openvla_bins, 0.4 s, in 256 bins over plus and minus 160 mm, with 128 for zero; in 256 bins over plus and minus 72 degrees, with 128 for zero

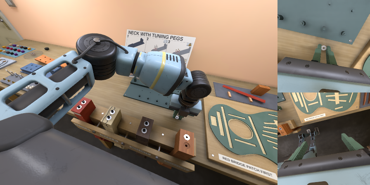R 403 124 80, 0 67 75, 94 25 -23, 110. L 185 114 480, -1 67 75, 94 25 -22, 16. Base. Head 20 48. Camera 445, 0 -67 -74

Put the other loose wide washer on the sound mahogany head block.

128 128 128 128 128 128 255 128 101 98 128 128 128 1 128 128 128 128 128
